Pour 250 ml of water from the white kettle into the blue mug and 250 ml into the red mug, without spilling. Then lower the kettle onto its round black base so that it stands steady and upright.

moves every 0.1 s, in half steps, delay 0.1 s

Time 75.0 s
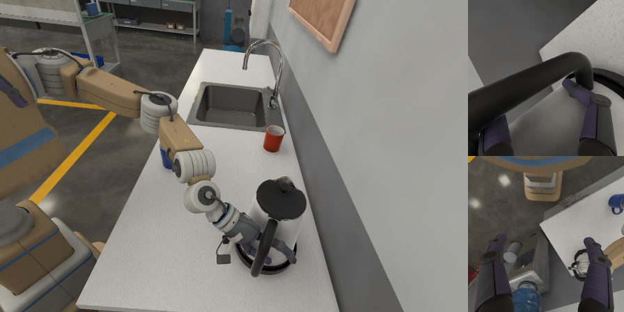C540 R404550317500600500557500582126t500426646i500574647e340504294 L532631311578555472454582533064t500536645i500455647e452580382

Lt500510502i500498499
Lt500493501i500510500
Lt500490501i500512500
Lt500488500i500512500
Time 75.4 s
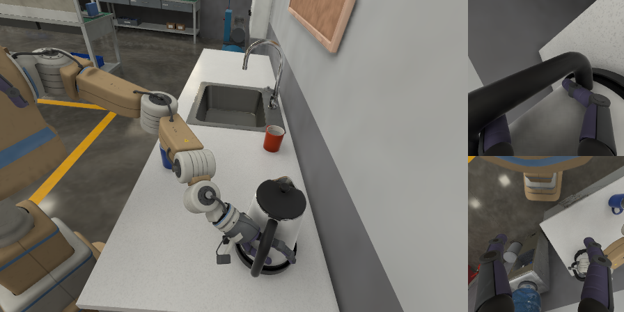C540 R404550317500600500557500582126t500426646i500574647e340504294 L532631311578556472453582533061t500535646i500458646e452580381

Lt500487499i500512500
Lt500488499i500512500
Lt500494500i500512500
Lt500496500i500512500
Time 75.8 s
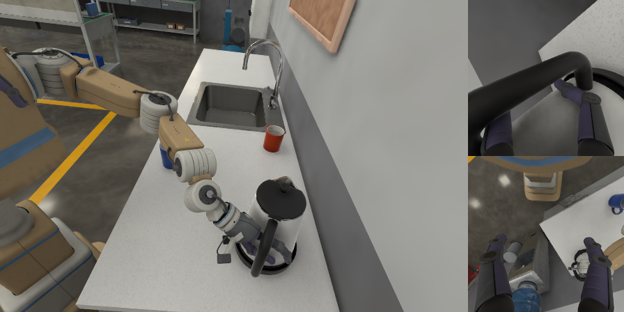C540 R404550317500600500557500582126t500426646i500574647e340504294 L532631311578557472452582533031t500520646i500472647e452580381

Lt500495498i500507498
Lt500482493i500522491
Lt500497499i500504499
Lt500493497i500514495
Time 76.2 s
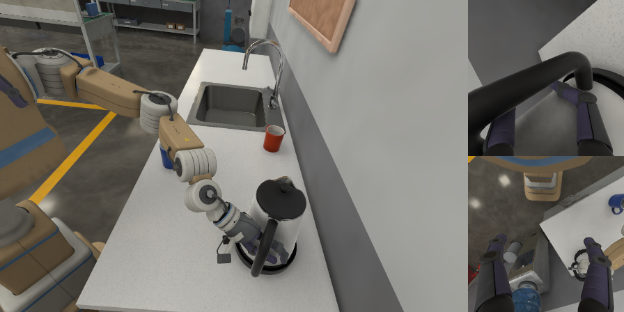C540 R404550317500600500557500582126t500426646i500574647e340504294 L532631311577557472452581533015t500514645i500483646e452580381

Lt500509504i500493505
Lt500507503
L496494500
L494494500496500500500
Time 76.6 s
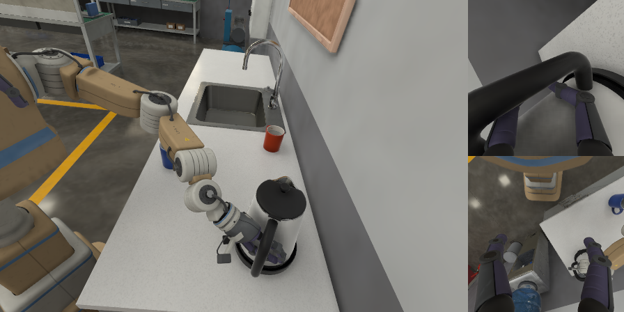C540 R404550317500600500557500582126t500426646i500574647e340504294 L532631311577557472452581533007t500512645i500488645e452580381

L492494500492500500500i500499500
L492496502490500500500
L492496500490500500500
L492496500492500500500
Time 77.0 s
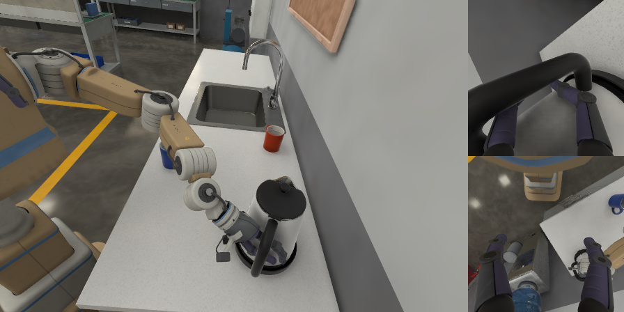C540 R404550317500600500557500582126t500426646i500574647e340504294 L532631311577556470452583529014t500515646i500485647e452581384

L490496498492500500500
L492496500490500498500
L490496502492500498500
L484496507496500500500
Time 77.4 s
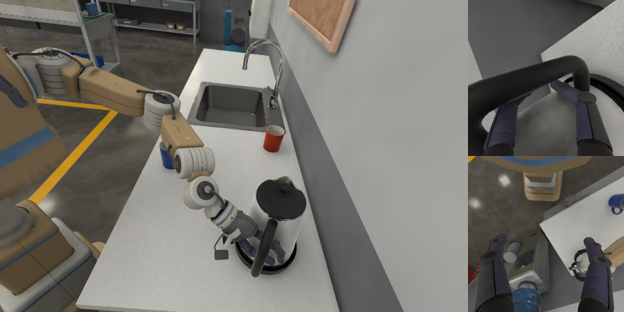C540 R404550317500600500557500582126t500426646i500574647e340504294 L531631311577554466452584524014t500515646i500485647e453582387

L474496509498500500500
L461496516
L449496520e504500540
L441494527
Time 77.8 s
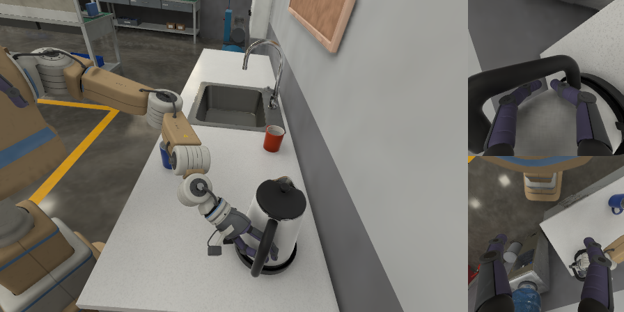C540 R404550317500600500557500582126t500426646i500574647e340504294 L526631313577553465452585522014t500515646i500485647e453583392

L435490529
L433484527
L437476525
L447478520
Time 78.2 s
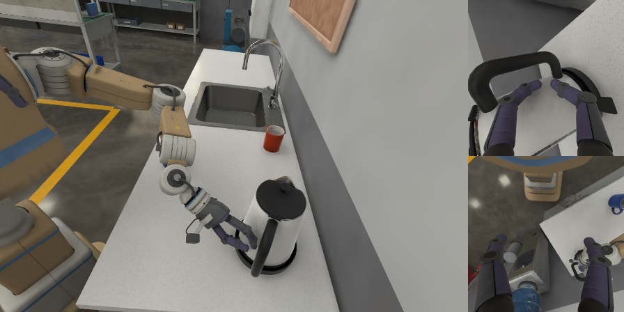C540 R404550317500600500557500582126t500426646i500574647e340504294 L514629319577553465452585522014t500515646i500485647e453584402

L461482516e501496512
L478488509
hold
L498496500
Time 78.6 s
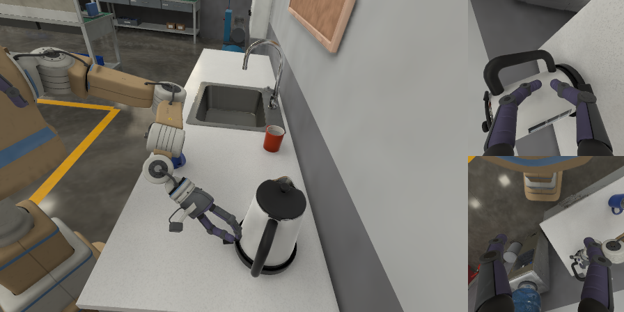C540 R403550317500600500557500582126t500426646i500574647e341504294 L506626322577553465452585522014t500515646i500485647e453583405

hold
hold
L496496498e494524502
Le486548505
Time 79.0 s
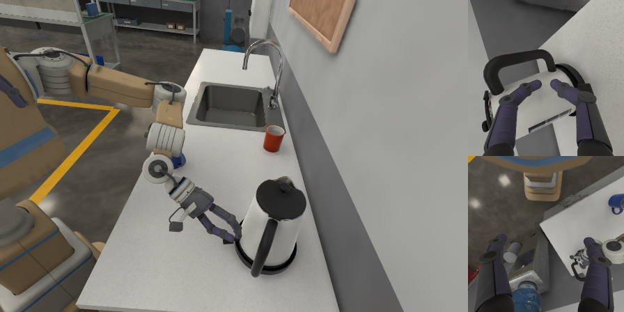C540 R404550317500600500557500582126t500426646i500574647e341504294 L506626322577553465452585522014t500515646i500485647e453583405

Le480560505
Le478560503
Le476556501
Le474554499
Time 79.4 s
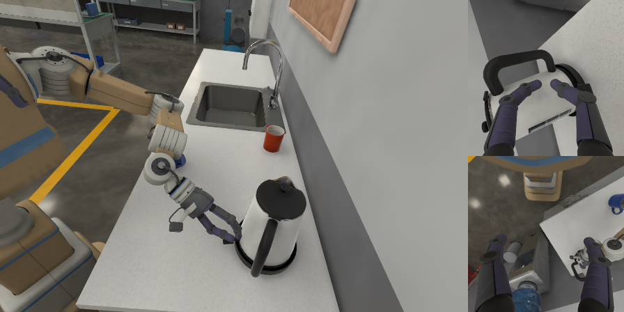C540 R404550317500600500557500582126t500426646i500574647e340504294 L506626322577553465451585522014t500515646i500485647e449594406

Le472552495
Le472550493
Le470548491
Le470544489
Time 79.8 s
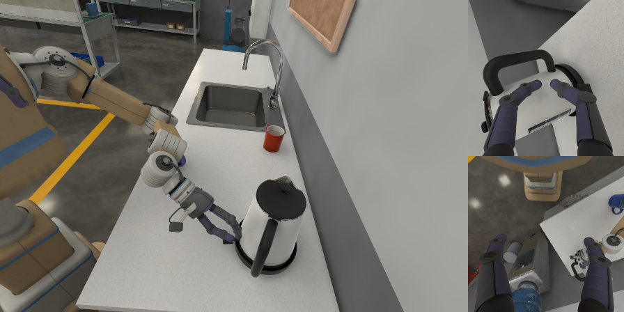C540 R404550317500600500557500582126t500426646i500574647e340504294 L506626322577553465451585522014t500515646i500485647e443606405

Le469540487
L492494500t500508500i500492500e473534487
L484488505t500520500i500480500
L472480511t500519500i500480500
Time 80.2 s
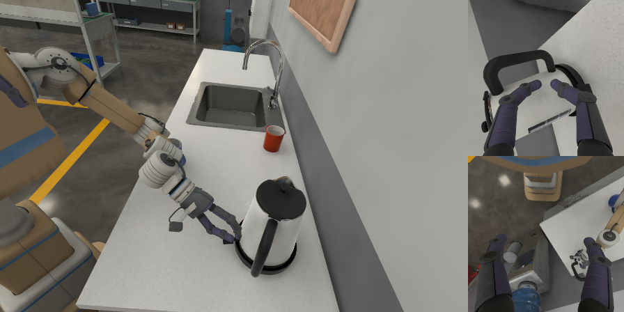C540 R404550317500600500557500582126t500426646i500574647e341504294 L506626322577553465451585522016t500517646i500484647e437615402

L459468516t500513500
L451464518
L447460518500500500500
L447462518
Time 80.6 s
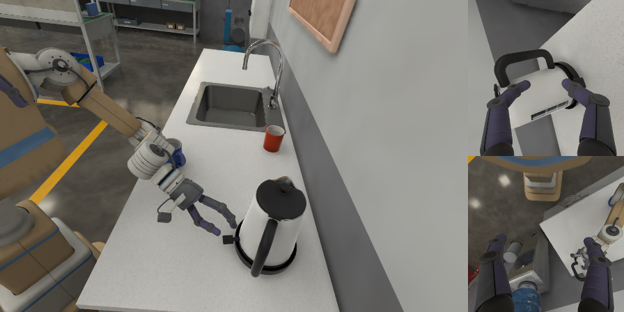C540 R404550317500600500557500582126t500426646i500574647e341504294 L499621325577553465452585522054t500535646i500465647e432619402

L451464518
L459468518
L467474513
L476480509
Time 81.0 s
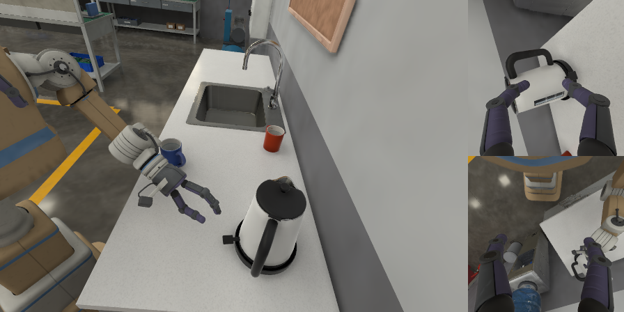C540 R403550317500600500557500582126t500426646i500574647e341504294 L489614329577553464452585522055t500536646i500464647e424626396

hold
L494494500
hold
hold
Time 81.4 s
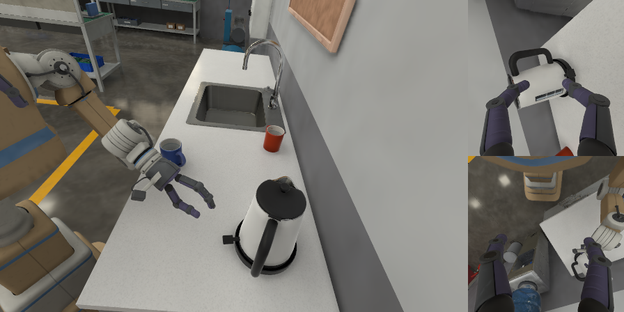C540 R404550317500600500557500582126t500426646i500574647e341504294 L486612330577553465452585522055t500536646i500464647e422627394

hold
hold
L498496498
L500496498
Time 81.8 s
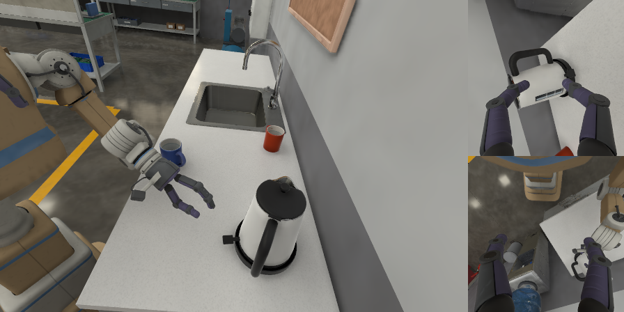C540 R404550317500600500557500582126t500426646i500574647e341504294 L486612330577553465452585522055t500536646i500464647e422627394

hold
hold
L496496500
hold
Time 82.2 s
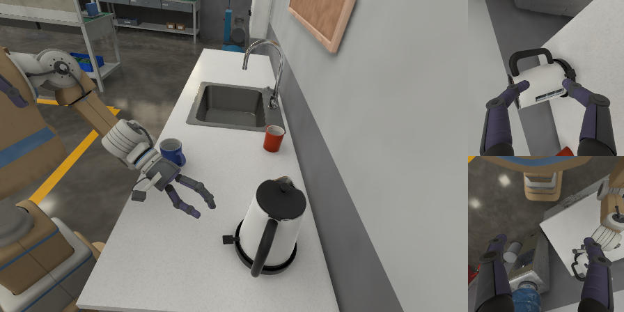C540 R404550317500600500557500582126t500426646i500574647e341504294 L487612330577553465452585522055t500536646i500464647e422627394

hold
hold
hold
hold
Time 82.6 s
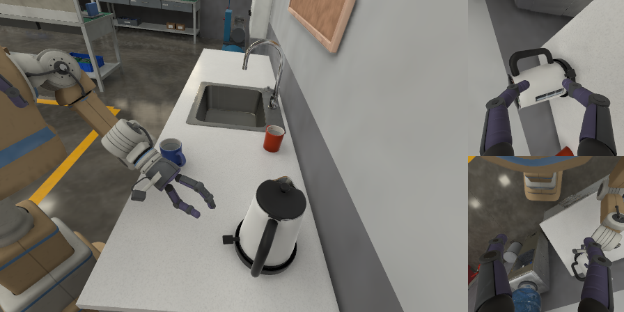C540 R404550317500600500557500582126t500426646i500574647e341504294 L486612330577553465452585522055t500536646i500464647e422627394

hold
hold
hold
hold
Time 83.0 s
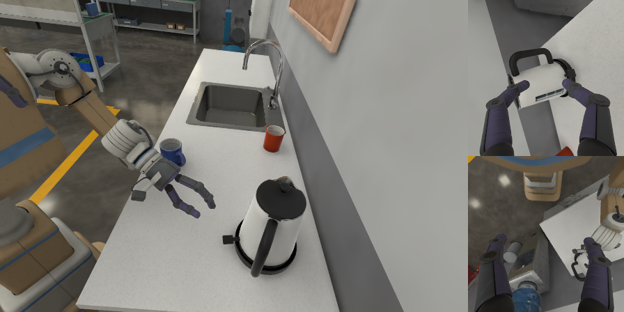C540 R404550317500600500557500582126t500426646i500574647e341504294 L486612330577553465452585522055t500536646i500464647e422627394

hold
hold
hold
hold
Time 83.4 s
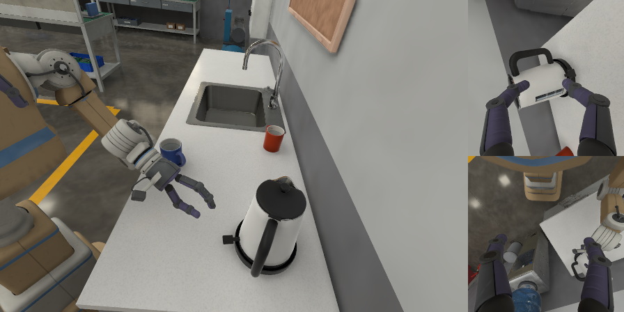C540 R404550317500600500557500582126t500426646i500574647e341504294 L486612330577553465452585522055t500536646i500464647e422627394

done
